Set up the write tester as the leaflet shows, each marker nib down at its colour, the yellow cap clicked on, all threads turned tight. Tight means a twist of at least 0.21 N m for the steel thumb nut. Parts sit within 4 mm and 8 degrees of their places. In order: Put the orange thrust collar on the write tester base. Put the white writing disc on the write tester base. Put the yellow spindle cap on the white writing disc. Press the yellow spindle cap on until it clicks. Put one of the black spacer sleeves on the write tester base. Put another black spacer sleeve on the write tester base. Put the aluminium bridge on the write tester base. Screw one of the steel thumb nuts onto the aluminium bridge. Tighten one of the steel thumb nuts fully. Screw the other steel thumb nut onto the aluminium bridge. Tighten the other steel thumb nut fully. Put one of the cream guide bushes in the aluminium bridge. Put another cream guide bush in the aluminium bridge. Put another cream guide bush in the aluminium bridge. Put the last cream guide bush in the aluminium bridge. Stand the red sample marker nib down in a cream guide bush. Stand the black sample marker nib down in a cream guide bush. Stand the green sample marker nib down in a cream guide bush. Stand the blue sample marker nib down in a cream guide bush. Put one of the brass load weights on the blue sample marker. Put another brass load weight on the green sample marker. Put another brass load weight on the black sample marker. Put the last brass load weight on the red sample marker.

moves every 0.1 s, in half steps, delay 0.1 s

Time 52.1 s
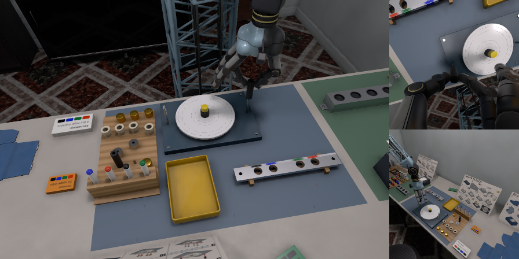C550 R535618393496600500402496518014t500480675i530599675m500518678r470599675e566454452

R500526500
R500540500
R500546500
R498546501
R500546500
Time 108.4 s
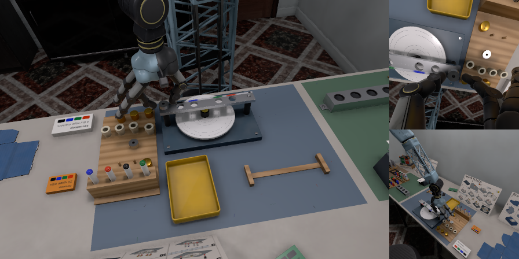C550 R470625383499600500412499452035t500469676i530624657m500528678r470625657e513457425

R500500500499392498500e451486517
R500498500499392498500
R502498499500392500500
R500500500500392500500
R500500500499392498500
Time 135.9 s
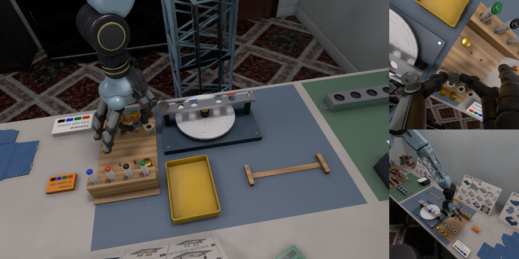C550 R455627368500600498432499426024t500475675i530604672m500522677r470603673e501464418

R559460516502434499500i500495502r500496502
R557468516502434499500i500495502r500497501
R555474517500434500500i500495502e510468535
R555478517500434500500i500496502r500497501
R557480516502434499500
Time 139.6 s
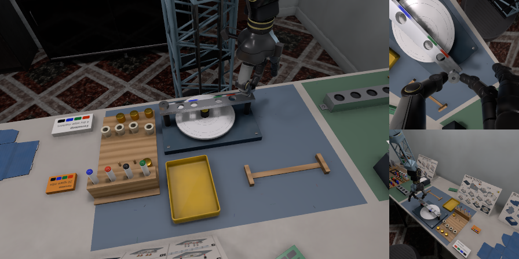C550 R535622393500600500558500582024t500475675i530594676m500522677r470596676e511448436

R498504501
R500504500
R500504500
hold
R500502500
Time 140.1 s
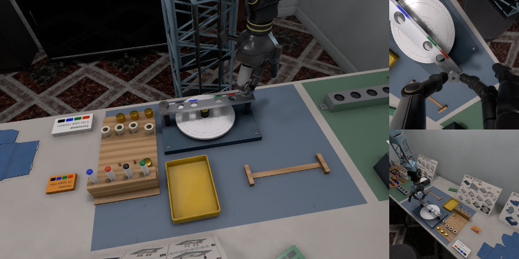C550 R534623394500600500558500581024t500475675i530594676m500522677r470596676e511449435

R500504500
R500508500
R502510499
R500508500
R500506500
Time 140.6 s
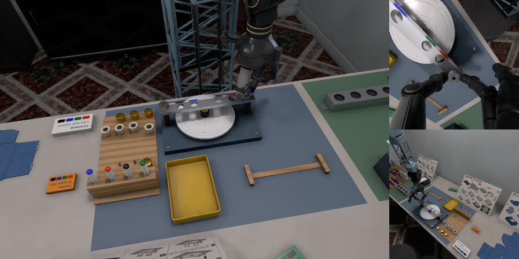C550 R535625393500600500558500581024t500475675i530594676m500522677r470596676e512450434

hold
R500498500
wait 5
R498500501
hold
hold
R500500500500546500500
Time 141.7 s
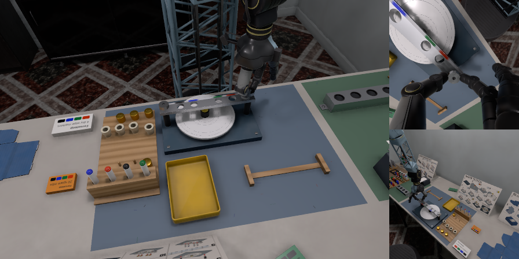C550 R535625393500600500558500582024t500475675i530594676m500522677r470596676e512450433

R500500500500594500500
R500500500501614502500
R500500500501614502500
R500500500500614500500
R500500500498614501500
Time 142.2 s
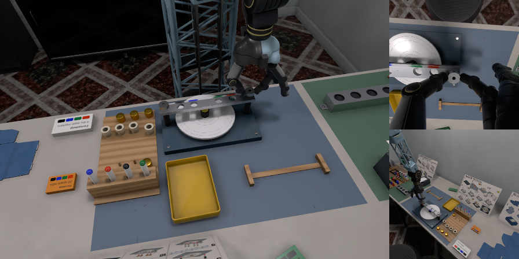C550 R535626393500600500600500495024t500475675i530594676m500522677r470596676e523449435

R500500500501612502500
R500500500501612502500
R499500498501612502500e555504511
R500500500500612500500
R500500500498612501500
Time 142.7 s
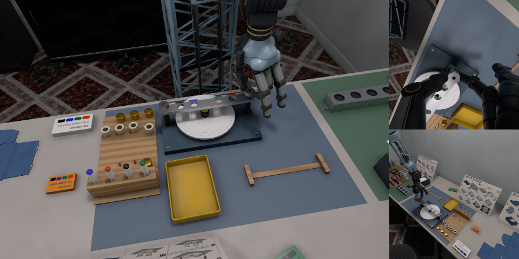C550 R535626393500600500543500410024t500475675i530594676m500522677r470596676e536450438

R498500501499612502500
R500500500501612502500
R499500498501610502500e559512510
R499500498500608500500
R500500500498608501500e557516510
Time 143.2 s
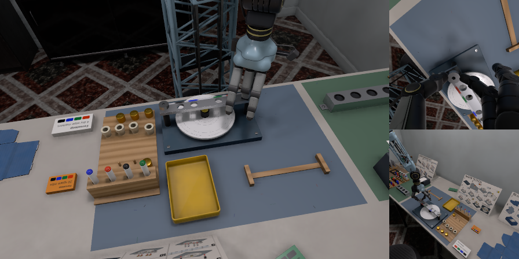C550 R534626393500600501442500418024t500475675i530594676m500522677r470596676e550453441

R498500501499606502500
R500500500501602502500
R500500500500600500500
R498500501498600501500
R500500500499598502500
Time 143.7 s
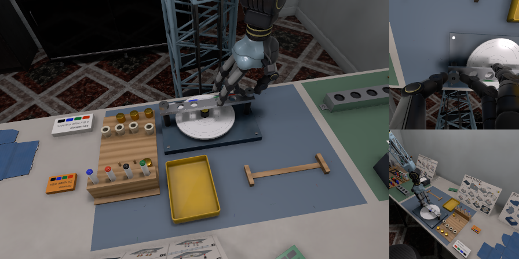C550 R534626393500600500400500503024t500474675i530594676m500522677r470596676e565458444

R499498498501594502500
R499500498500592500500e551526510
R500500500498592501500
R500498500498592501500
R498500499500590500500
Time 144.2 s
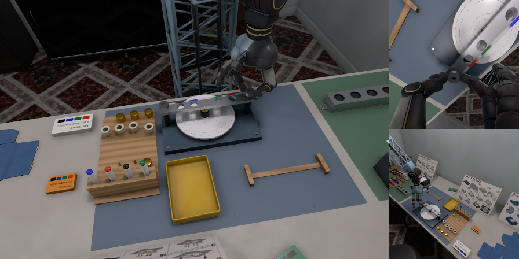C550 R535626394500600500440500580024t500475675i530594676m500522677r470596676e578464447

R498500499500588500500e544530508
R500498500501586502500
R500500500501586502500
R498500499500586500500
R500498500498586501500e534528511
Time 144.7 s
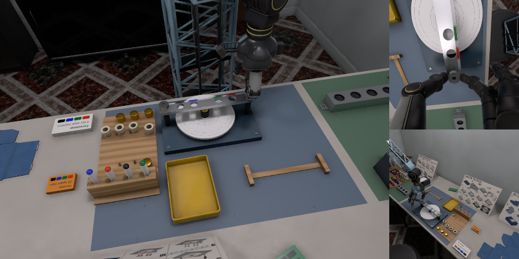C550 R535626393500600500518500598024t500475675i530594676m500522677r470596676e589472449

R500500500498584501500
R500500500500582500500
R498498501500562500500
R500498500500528500500
hold
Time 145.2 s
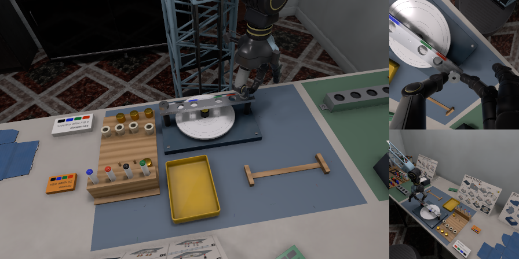C550 R535626393500600500571500570024t500475675i530594676m500522677r470596676e595477451

hold
R500496500t500506498m500490497r500499500
R500494500t500502499m500497499
R500494500t500499500m500501500r500501500
R500494500500494500500r500501500e504502505
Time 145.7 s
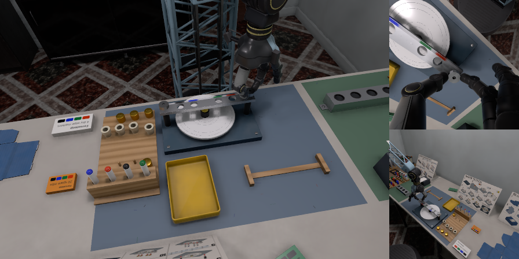C550 R535625393500600500571500571026t500474675i530594676m500524678r470595676e595477451

R500496500500464500500t500499500
R500500500500432500500t500499500m500501500
R498500501500418500500t500497500m500503500
R498498501500414500500t500497500e471474492
R500498500500412500500t500498500i500504498r500503498
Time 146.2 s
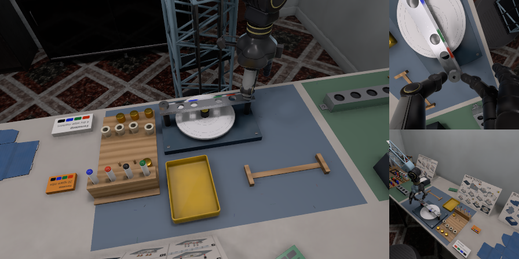C550 R534625393500600500519500598032t500472675i530594676m500527678r470596676e589471450

R500500500502412499500t500499500i500516491m500501500r500516491
R498500501502412499500t500499500i500520489m500501500r500517490
R498498501500412500500i500519488r500516490
R500498500500410500500i500514489r500514490e461474495
R498498501500408500500i500510492r500511491
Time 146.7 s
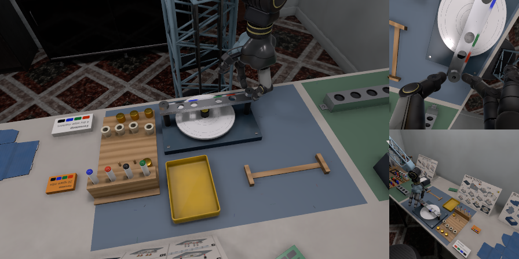C550 R534625393500600500439500579034t500470676i530617663m500528678r470617663e578464448

R500500500500408500500r500507494
R498500501500408500500i500503497
R500500500502408499500r500502498e455478490
R500498500502406499500i500501499
R500498500500404500500i500505496
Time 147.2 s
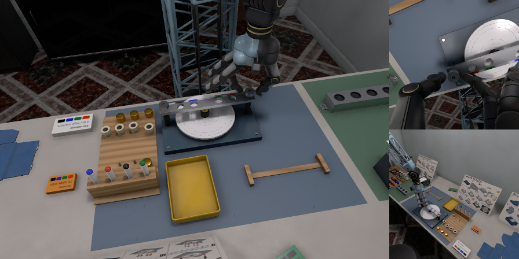C550 R534625393499600500400499502034t500470676i530620661m500528678r470624657e565457445

R500498500499404498500i500505496e451480489
R498500501501402498500
R500500500502398499500
R500500500500396500500
R500498500499394498500
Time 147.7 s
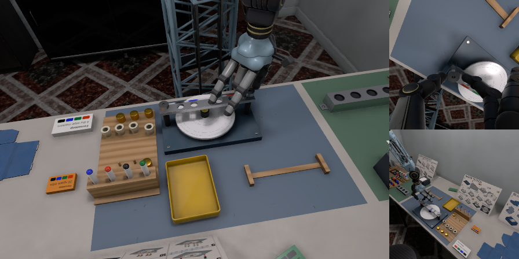C550 R534625393499600500441499419034t500470676i530624658m500528678r470624657e551452442

R500498500501392498500
R500500500502390499500
R501500498500390500500
R502500499500390500500
R500500500501392498500
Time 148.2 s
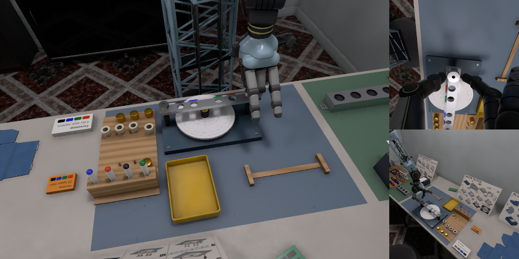C550 R535624393499600499541500409034t500470676i530623658m500528678r470624657e537449439

R501500502501392498500
R500498500500390500500e457498494
R500498500500390500500
R501500502501392498500
R498500501501392498500
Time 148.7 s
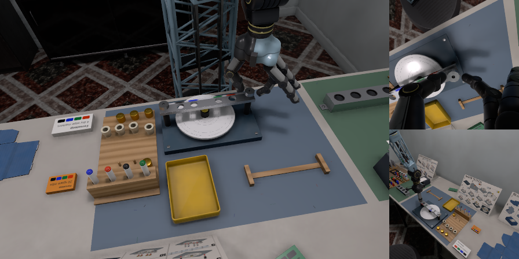C550 R535624393500600500600500490034t500470676i530623658m500528678r470624657e524449436

R498500501500392500500e458502494
R501500502500390500500
R501500502502390499500
R498500499501392498500e453504491
R500500500499392498500
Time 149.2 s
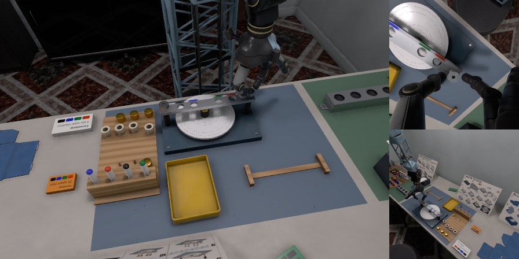C550 R534624393500600500558500581034t500470676i530623658m500528678r470624657e511450434

R501500502499390498500
R498500501500398500500
R498500499500438500500
R502500499500480500500
hold
